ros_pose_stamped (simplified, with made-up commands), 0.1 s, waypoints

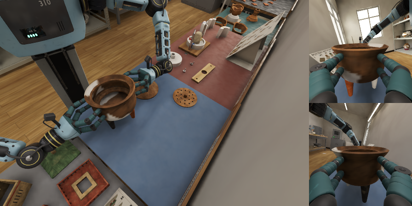R 443 0 967, -16 98 11, 96 13 23, 74, tips 19 -45 131, 19 46 131, -19 47 131, -19 -48 130. L 418 171 968, 11 -99 11, -96 -13 -23, 74, tips 19 45 131, 19 -45 131, -19 -48 131, -19 48 130. Camera 795 -44 1436, -42 42 -81, 62 78 8
right_pose: {position: {x: 0.4435, y: -0.0002, z: 0.9674}, orientation: {x: -0.372, y: -0.555, z: -0.545, w: 0.506}}
right_gripper: {position: 0.0742}
right_thumb: {thumb_x: 0.0189, thumb_y: -0.0449, thumb_z: 0.1306}
right_index: {index_x: 0.0186, index_y: 0.0455, index_z: 0.1312}
right_middle: {middle_x: -0.0186, middle_y: 0.0474, middle_z: 0.1311}
right_ring: {ring_x: -0.0186, ring_y: -0.0484, ring_z: 0.1303}
left_pose: {position: {x: 0.4184, y: 0.1710, z: 0.9677}, orientation: {x: 0.441, y: -0.501, z: 0.610, w: 0.427}}
left_gripper: {position: 0.0743}
left_thumb: {thumb_x: 0.0187, thumb_y: 0.0450, thumb_z: 0.1309}
left_index: {index_x: 0.0186, index_y: -0.0454, index_z: 0.1310}
left_middle: {middle_x: -0.0186, middle_y: -0.0482, middle_z: 0.1307}
left_ring: {ring_x: -0.0186, ring_y: 0.0479, ring_z: 0.1303}

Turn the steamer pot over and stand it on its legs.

right_pose: {position: {x: 0.4425, y: 0.0126, z: 0.9685}, orientation: {x: -0.431, y: -0.521, z: -0.498, w: 0.544}}
right_gripper: {position: 0.0749}
right_thumb: {thumb_x: 0.0189, thumb_y: -0.0457, thumb_z: 0.1306}
right_index: {index_x: 0.0186, index_y: 0.0452, index_z: 0.1305}
right_middle: {middle_x: -0.0186, middle_y: 0.0066, middle_z: 0.1260}
right_ring: {ring_x: -0.0186, ring_y: -0.0036, ring_z: 0.1234}
left_pose: {position: {x: 0.4216, y: 0.1603, z: 0.9687}, orientation: {x: 0.494, y: -0.458, z: 0.567, w: 0.474}}
left_gripper: {position: 0.0753}
left_thumb: {thumb_x: 0.0191, thumb_y: 0.0452, thumb_z: 0.1314}
left_index: {index_x: 0.0186, index_y: -0.0455, index_z: 0.1307}
left_middle: {middle_x: -0.0186, middle_y: -0.0063, middle_z: 0.1257}
left_ring: {ring_x: -0.0186, ring_y: 0.0041, ring_z: 0.1233}
